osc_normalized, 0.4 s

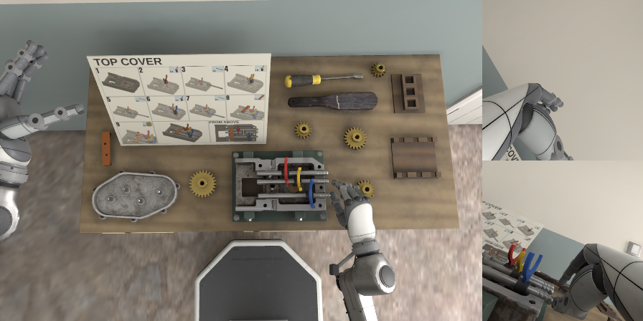R 413 -183 81, 69 28 -67, 70 -3 71, 11, tips 15 31 135, 16 70 136, 7 47 80, -11 43 71. L 548 349 509, 60 -80 9, -80 -60 3, 104, tips 9 10 133, 25 -112 135, 7 -113 135, -11 -113 131. Base. Camera 318 53 1051, 18 1 -98, -1 -100 -1

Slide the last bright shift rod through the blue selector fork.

[-0.001, 0.005, 0.000, 0.000, 0.000, 0.000, 0.79, 0.000, 0.000, 0.000, 0.000, 0.000, 0.000, 0.000, 0.000, 0.000, 0.000, 0.000, 0.000, 0.000, 0.000, 0.000, 0.000, 0.000, 0.000, -1.00, 0.000, 0.000, 0.000, 0.000, 0.000, 0.000, 0.000, 0.022, 0.000, 0.000, 0.006, 0.000, 0.000, 0.000, 0.000]
